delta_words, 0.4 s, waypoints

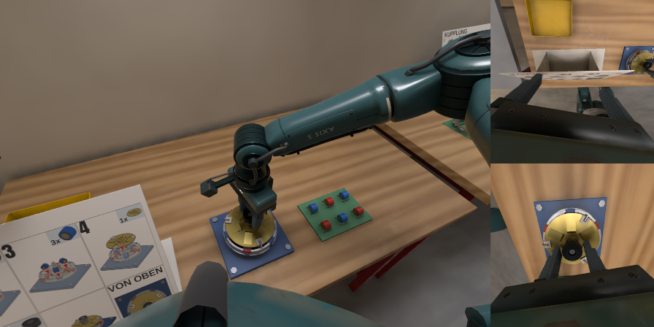R 11 461 291, 0 100 1, -54 -1 84, 43. L -361 183 183, 1 100 0, 99 -1 15, 110. Base. Head -8 45. Camera 565, 0 71 70, 100 0 0

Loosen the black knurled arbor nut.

R right 1 away 1 cw 17 close 42 L right 0 B500500500
